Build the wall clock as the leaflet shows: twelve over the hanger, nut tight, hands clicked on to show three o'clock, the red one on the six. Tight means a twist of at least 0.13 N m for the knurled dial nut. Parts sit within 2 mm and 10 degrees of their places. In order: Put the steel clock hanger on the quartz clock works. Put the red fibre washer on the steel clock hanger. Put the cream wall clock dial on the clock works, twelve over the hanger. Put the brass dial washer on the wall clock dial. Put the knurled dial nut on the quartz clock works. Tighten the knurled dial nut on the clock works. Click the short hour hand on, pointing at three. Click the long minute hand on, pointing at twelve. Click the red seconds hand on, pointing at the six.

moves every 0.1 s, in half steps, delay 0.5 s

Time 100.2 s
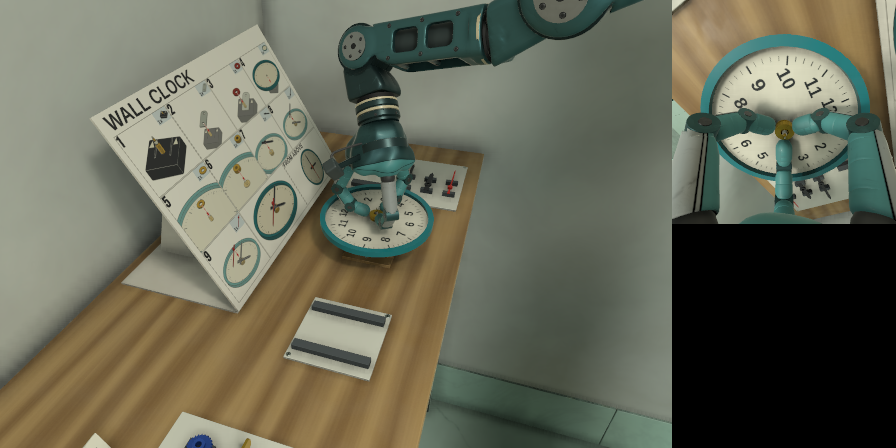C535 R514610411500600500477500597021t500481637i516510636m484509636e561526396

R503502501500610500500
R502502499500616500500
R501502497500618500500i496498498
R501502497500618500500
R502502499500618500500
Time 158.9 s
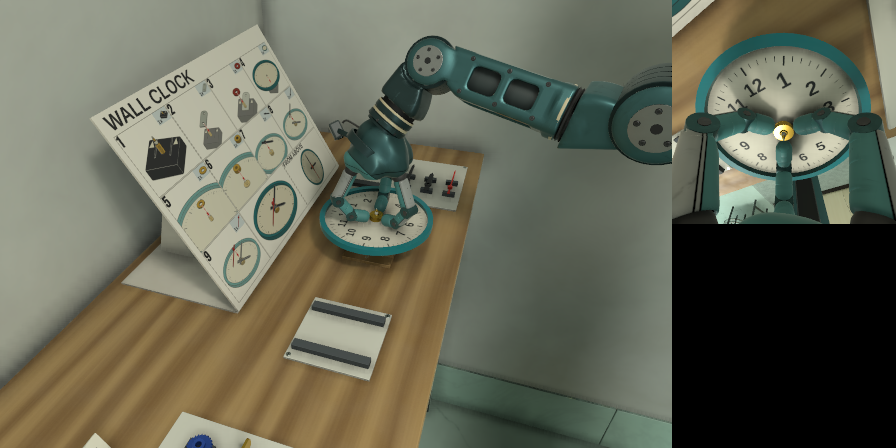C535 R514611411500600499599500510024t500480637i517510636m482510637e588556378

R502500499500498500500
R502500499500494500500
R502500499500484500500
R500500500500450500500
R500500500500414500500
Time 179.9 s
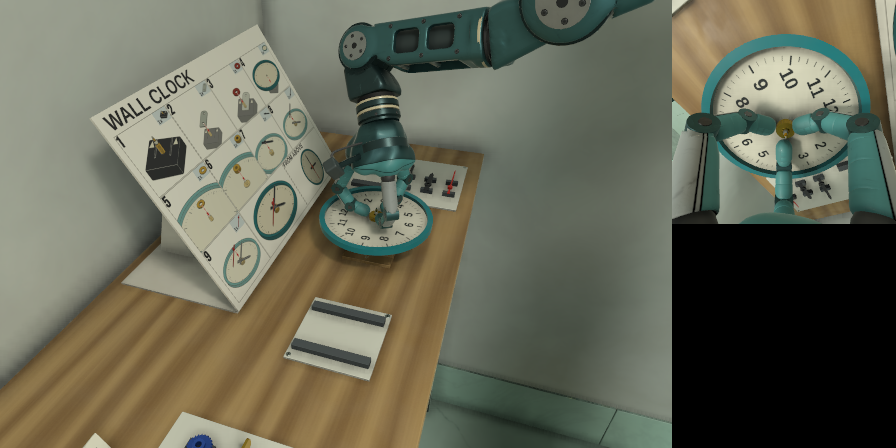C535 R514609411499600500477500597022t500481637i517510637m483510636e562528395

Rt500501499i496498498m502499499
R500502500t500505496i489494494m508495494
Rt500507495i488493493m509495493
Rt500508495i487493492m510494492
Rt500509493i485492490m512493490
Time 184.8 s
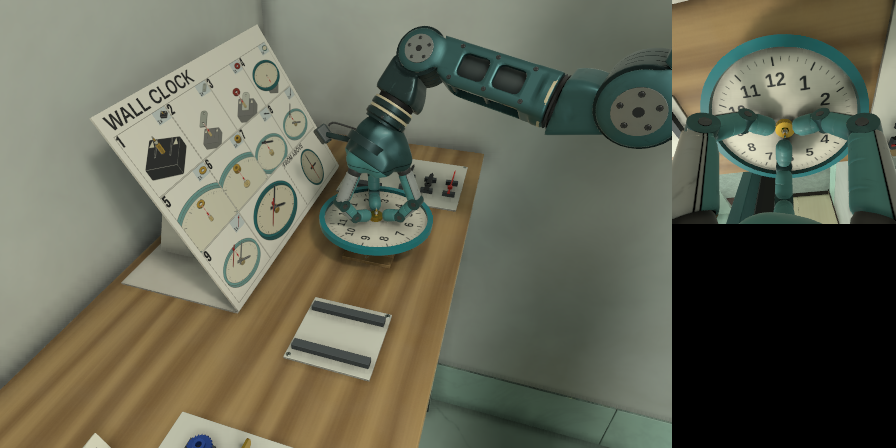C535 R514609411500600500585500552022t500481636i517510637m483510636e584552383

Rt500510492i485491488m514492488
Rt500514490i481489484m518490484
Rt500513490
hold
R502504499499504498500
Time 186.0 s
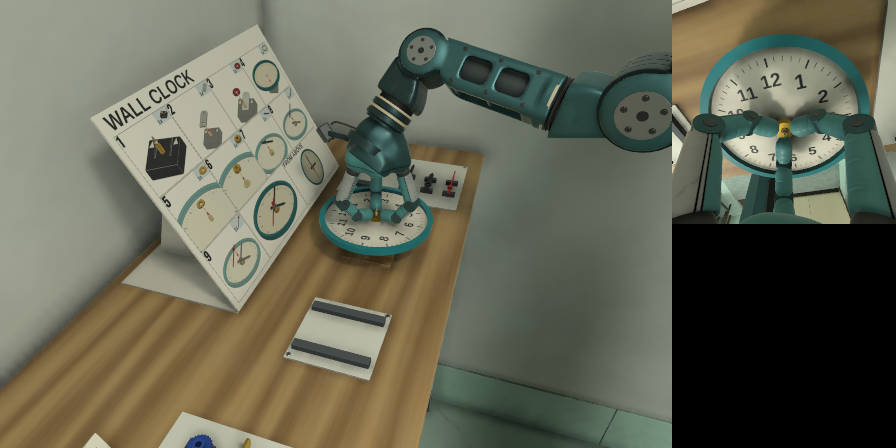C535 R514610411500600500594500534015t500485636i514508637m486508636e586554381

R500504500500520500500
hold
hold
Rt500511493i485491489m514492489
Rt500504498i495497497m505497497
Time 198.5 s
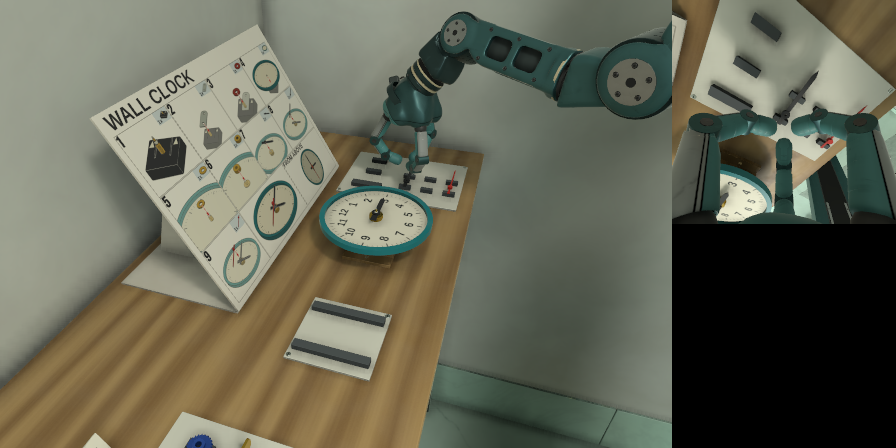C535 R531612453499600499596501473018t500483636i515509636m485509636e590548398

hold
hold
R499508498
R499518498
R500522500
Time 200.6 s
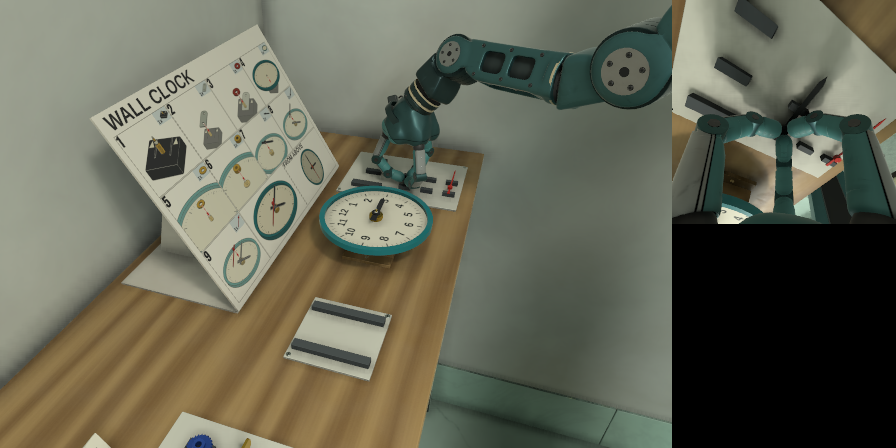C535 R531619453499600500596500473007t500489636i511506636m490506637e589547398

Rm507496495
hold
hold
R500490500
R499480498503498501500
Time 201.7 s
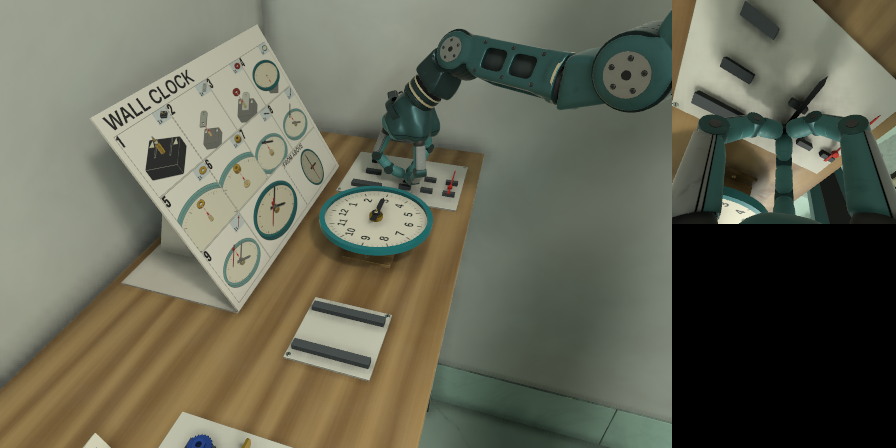C535 R531617453499600501597501474006t500489636i510506637m490506637e589548397

R481474453525448510500
R480478451521446503500
R480482451515444497500
R479486449512444492500
R477488450510444489500
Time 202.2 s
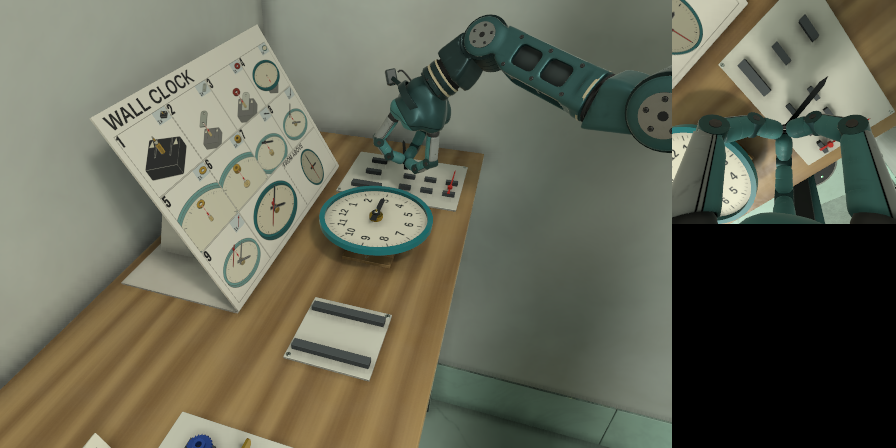C535 R528606446482597518598517508006t500489636i510506637m490506637e597556388

R476492449506446484500
R476494449500446478500
R476496449495448474500
R476498449490452470500
R476502449487454468500
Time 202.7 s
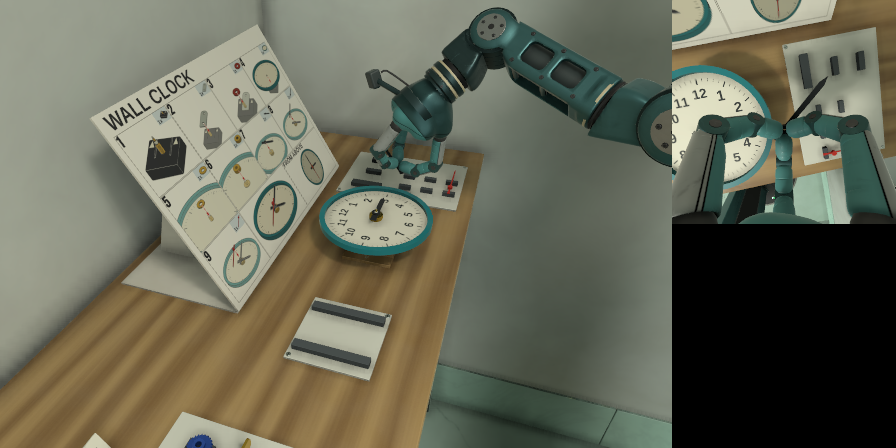C535 R522600432472594521579510560006t500489636i510506637m490506637e597558383

R475508450488460470500
R478514455488466474500
R488520470492478484500
R496522486496490493500
R501516494
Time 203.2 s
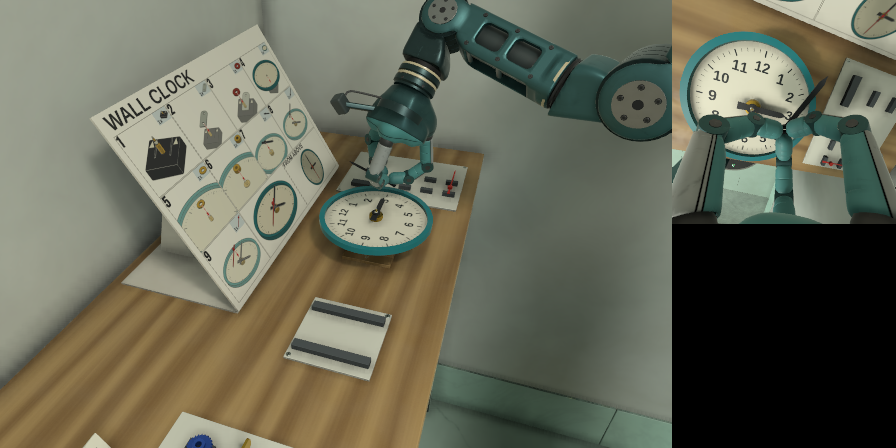C535 R517600419485599509549499587006t500489636i510506637m490506637e587552387

hold
hold
hold
hold
hold
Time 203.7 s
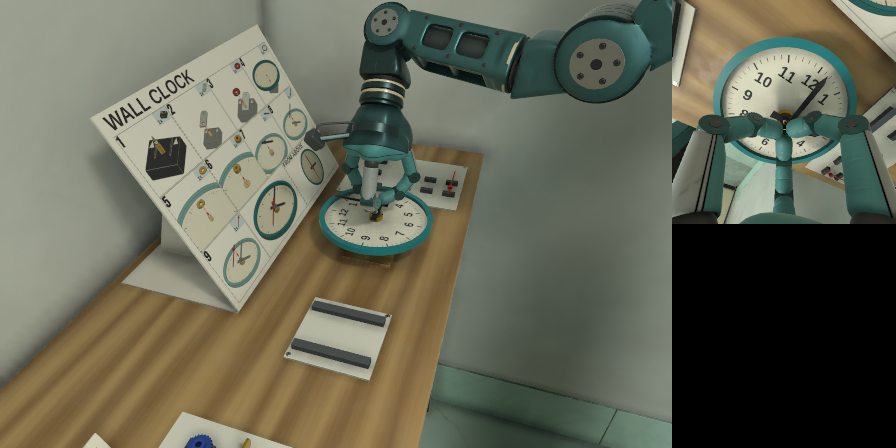C535 R514604411500600500528500596006t500489636i510506637m490506637e573542391

hold
R501506502
R500512504500498500500
R500514504
R499512503
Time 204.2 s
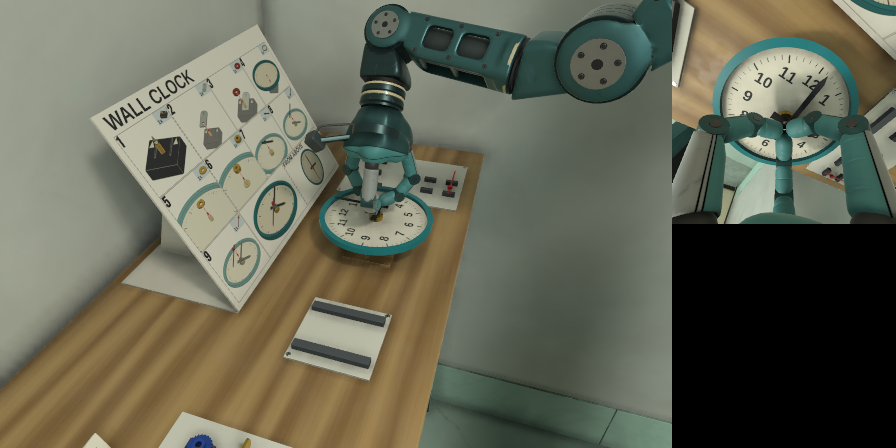C535 R514604411500600500529500596006t500489636i510506637m490506637e573542390

hold
hold
R500502500
hold
hold
R500504500
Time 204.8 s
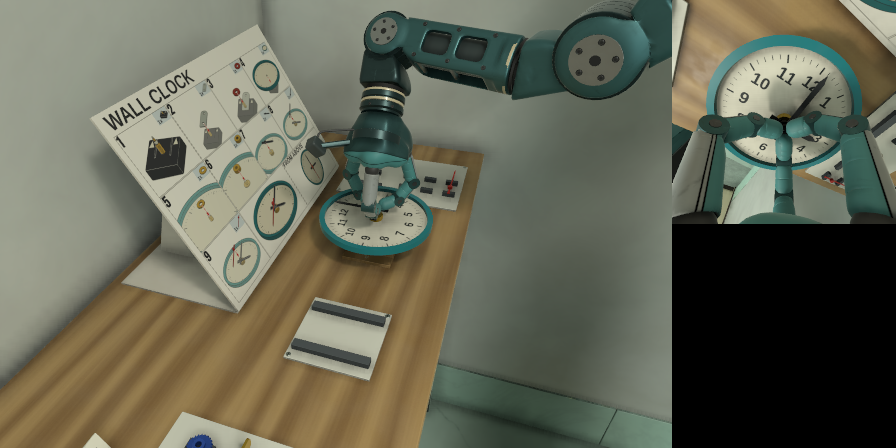C535 R514607411500600500528500596006t500489636i510506637m490506637e573541391

R500506500t500503498m507496494
R500508500
R500510500
R500510500
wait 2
R500512500t500506497i490494493m511494492
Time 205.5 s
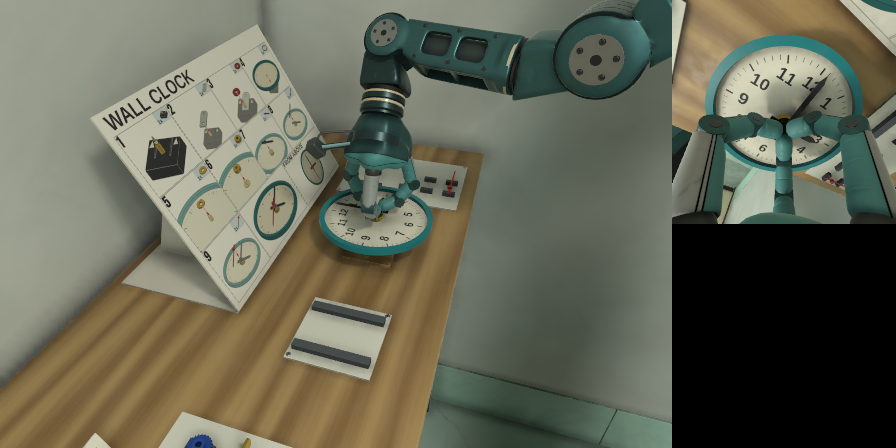C535 R514607411500600500528500596006t500489636i510506636m490506637e573541391

Rt500509495i487492490m514492489
R500514500i486492489
R500516500m514492488
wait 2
R500508500t500505497i493496495m508496495
R500502500t500500499i499500500m501500500
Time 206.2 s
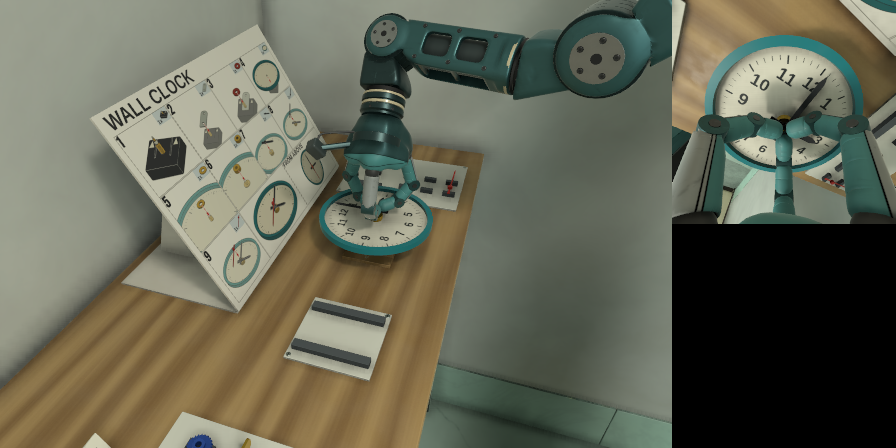C535 R514607411500600500528500596006t500489636i510506636m490506636e572541391

R500500500t500499500i501500500m499500500
Rt500498500i502501500m498501500
Rt500497500i503502500m497501500
Rt500496500i503502500m497502500
Rt500496500i504502500m496502500
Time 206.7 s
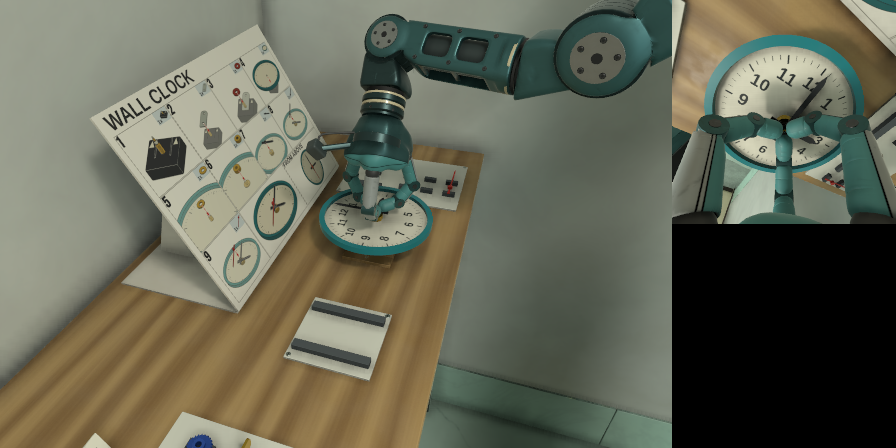C535 R514608411500600500528500596006t500489636i510506636m490506636e573541391

hold
R498496501t500499500i501500500
R500488500
R505476504502500503500t500500501
R519466514507500515500
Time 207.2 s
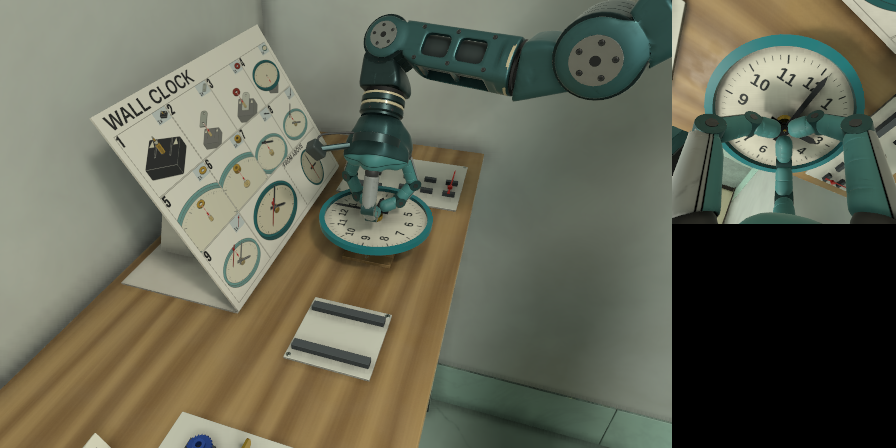C535 R514608411500600500528500596013t500485636i513508636m488507636e573541391

R534464530514498525500
R554478546521498532500
R567496556525498531500i500500501
R574512564522498524500
R569520567515496509500
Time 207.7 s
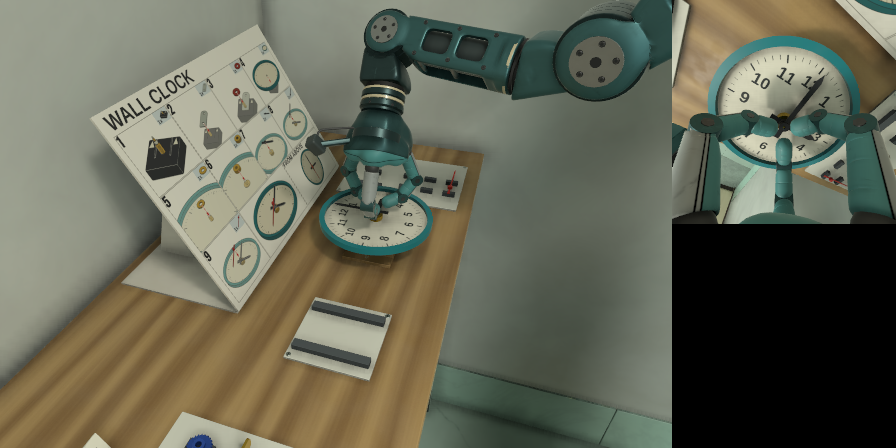C535 R514604412498600501528499596017t500484636i514508636m485508636e576544390

R566526569506496494500
R563528569495498482500
R559530566484498472500
R556530561477498467500
R549526554476498470500
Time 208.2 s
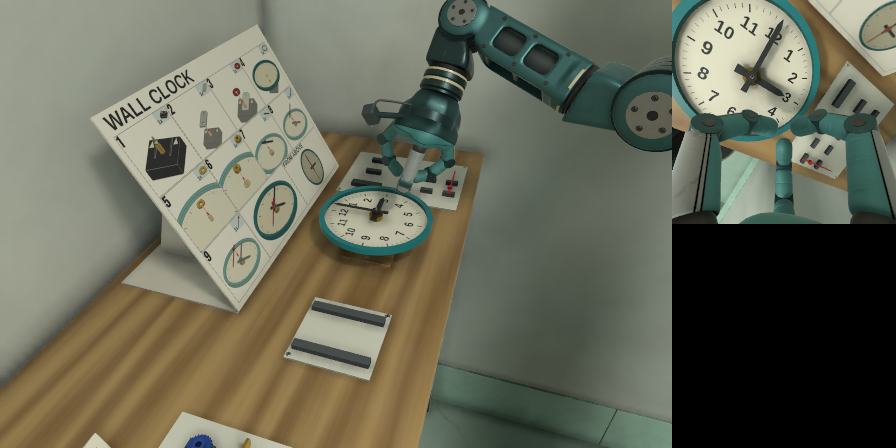C535 R529601426474595518527489596017t500484637i515508637m485508636e595556386

R539522542480498480500
R524522523488500489500
R513520506
R504512500
hold
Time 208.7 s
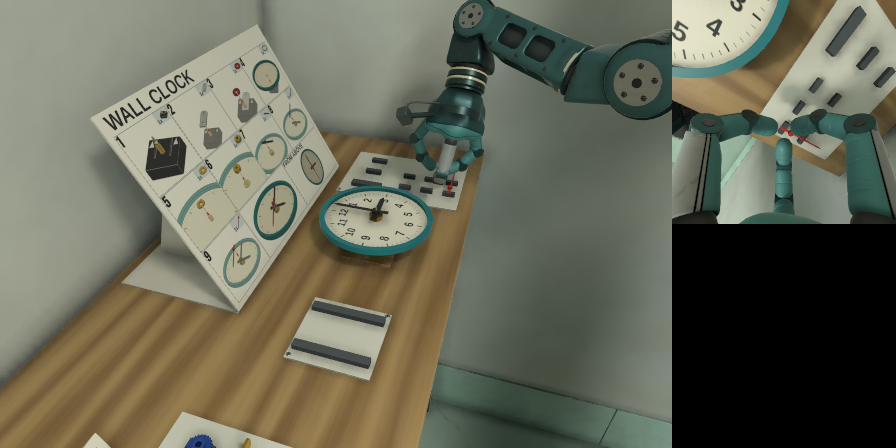C535 R544608441490599509523493597017t500484637i515508637m485508636e592548399

hold
hold
hold
hold
hold
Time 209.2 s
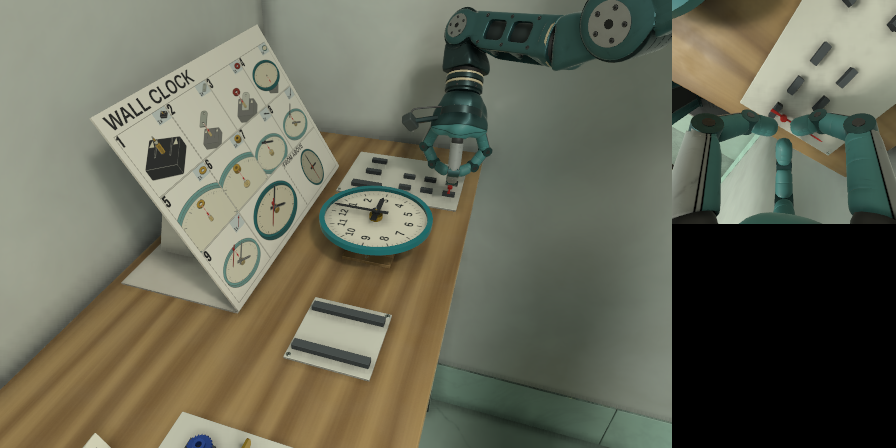C535 R550613447500600500522500598017t500484637i515508637m485508636e588538410

R501508497
R501518497
R500522500
R499520503
R500516500
R502510499
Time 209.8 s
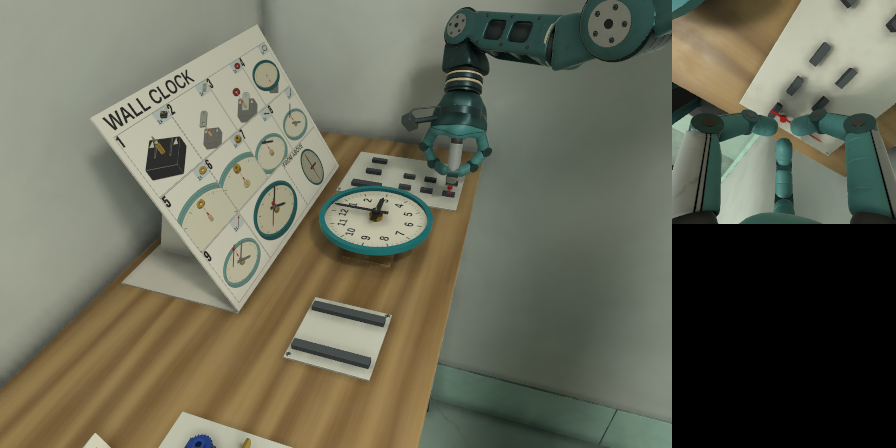C535 R550614447500600500522500598017t500484637i515508637m485508636e588538410

R502506499
hold
hold
hold
Rt500505500i495497500m504498501
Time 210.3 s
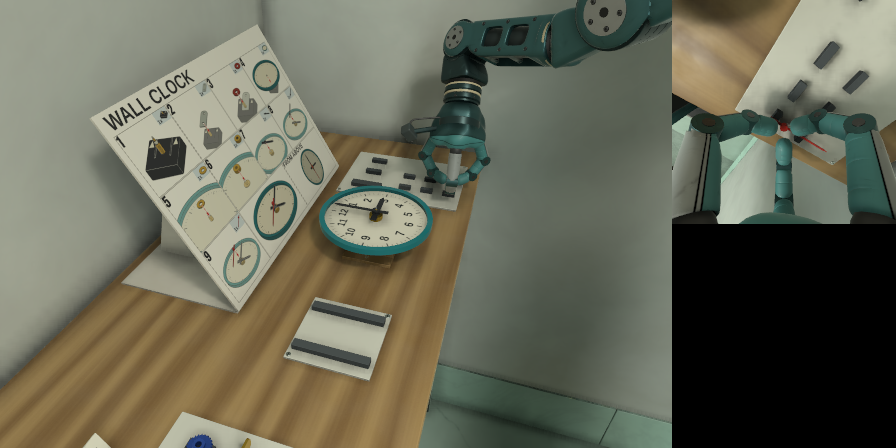C535 R550618446500600500522500598017t500484637i515508637m485508636e587535413

hold
Rt500505500m504498500
Rt500505500i495497500m505497500
Rt500505500i495497500m505497500
Rt500505500i495497500
Rt500501499i498499498m502499498
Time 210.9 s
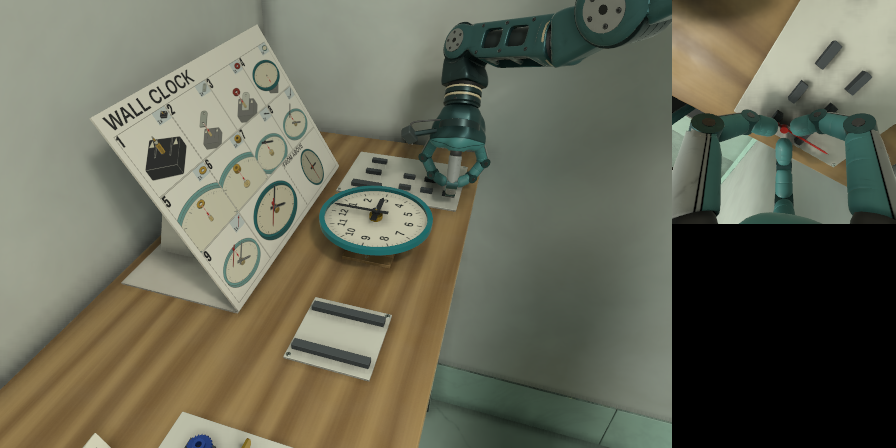C535 R550619446500600500522500598013t500486637i513507637m487508637e587534413

Rt500503497i496498496m505497496
Rt500504495i494496493m507496493
Rt500503497i495497496m505497496
Rt500504497m506497495
Rt500503497m505497496
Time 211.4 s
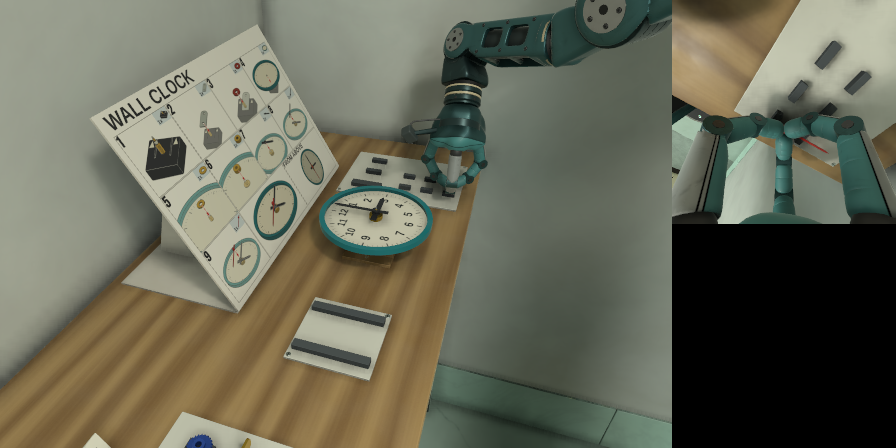C535 R550619446500600500522500598003t500491638i508505638m491505638e587534413

hold
hold
R498490501t500503498
R498480501500502500500
R496470498505510504500
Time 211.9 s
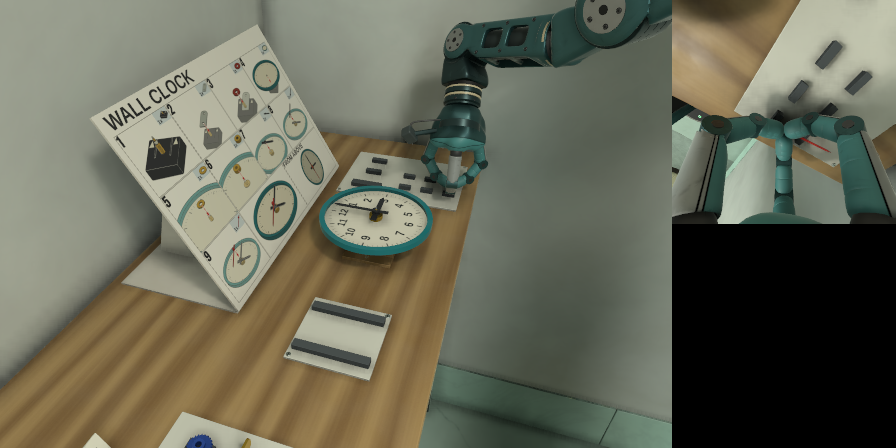C535 R550619446500600500522500598003t500491637i508505637m490506637e587535413

R495464492510518508500m506497496
R490460485513524513500t500504498i494497496
R482456476515532519500t500504497i494497495m507496495
R475458469516540525500i493496495
R469464463514546529500
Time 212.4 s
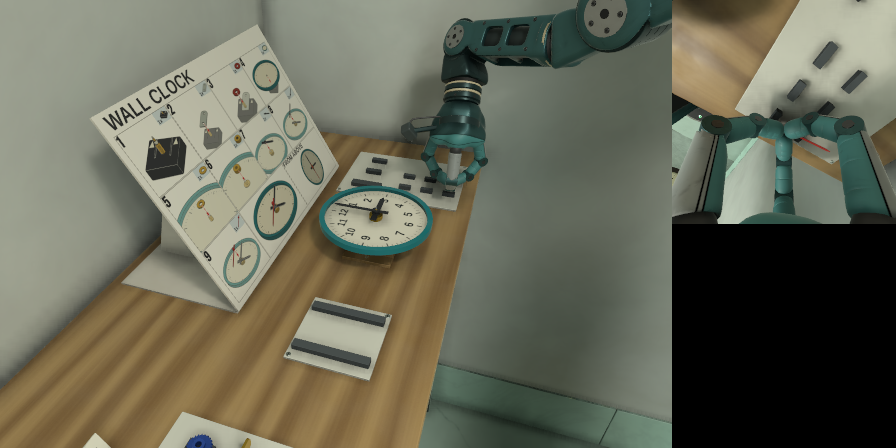C535 R550617446500600500523500597003t500491636i508505637m490506637e587536412

R462470460507550529500
R460476459500552526500
R460480459494554523500
R457484459488554522500
R457488459483554518500
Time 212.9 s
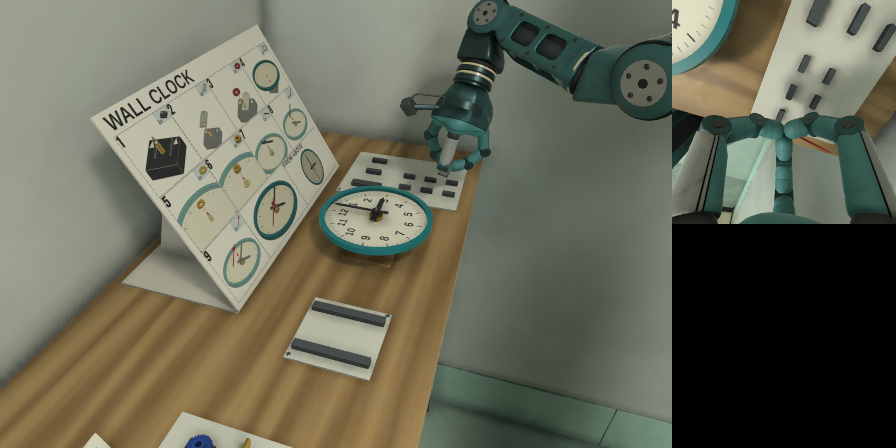C535 R546607442488598513546494588003t500491637i508505637m490506637e597553395

R457492459480554513500
R457494459477554505500
R454496458475552497500
R452496459473550491500
R451500458473550484500
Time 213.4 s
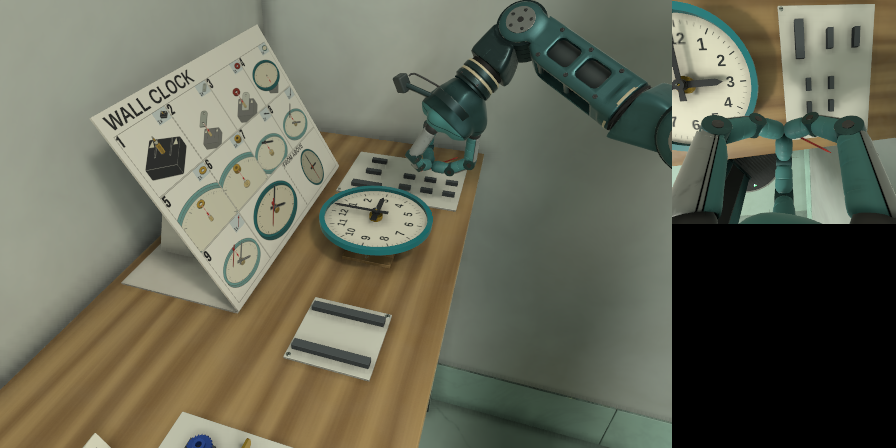C535 R534600431475594521584511553003t500491637i508505637m490506637e605562378

R453506457476546477500
R453512457480540477500
R463518464486530483500
R480524480493518490500
R496522493498508497500
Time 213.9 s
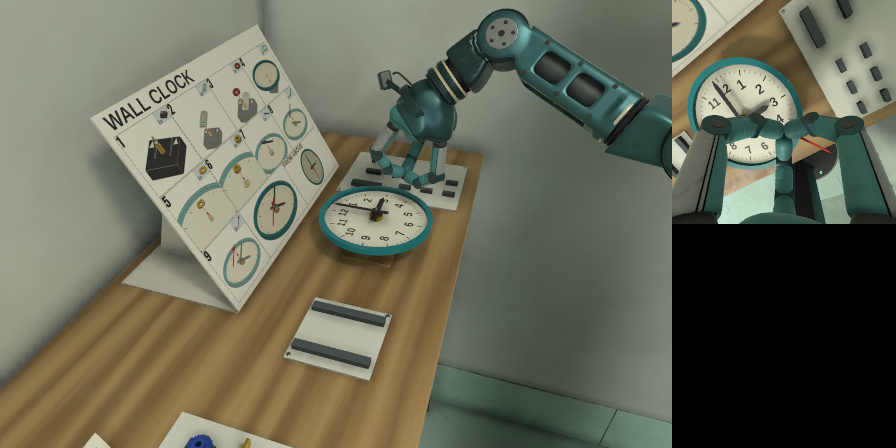C535 R522599420484598511599516506003t500491637i508505637m490506637e598560375

R502512499
hold
R500500500
hold
hold
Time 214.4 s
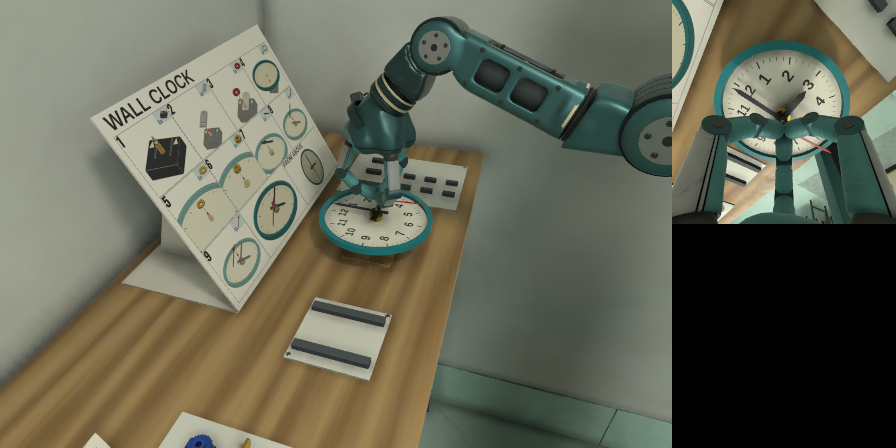C535 R514603412501600500597499478003t500491637i508505637m490506637e588556376

hold
hold
R500504500500508500500
R500508500498516501500
R500508500500514500500
